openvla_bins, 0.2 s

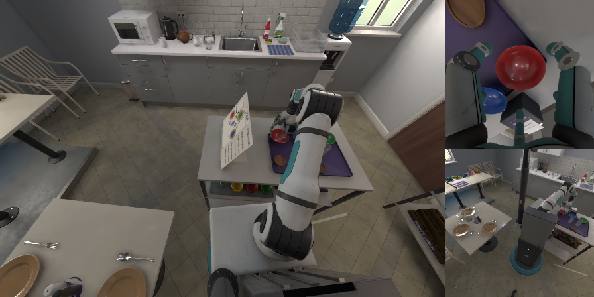R 403 -128 991, 0 59 81, 21 -79 57, 145, tips 0 -81 147, 76 -25 147, 47 65 147, -47 65 147, -76 -25 147. Base. Head -5 54. Camera 947, 0 -59 -81

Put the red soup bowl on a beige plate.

128 143 150 128 128 128 234 128 128 128 128 128 128 128 128 128 128 128 128 128 128 128 128 128 128 128 128
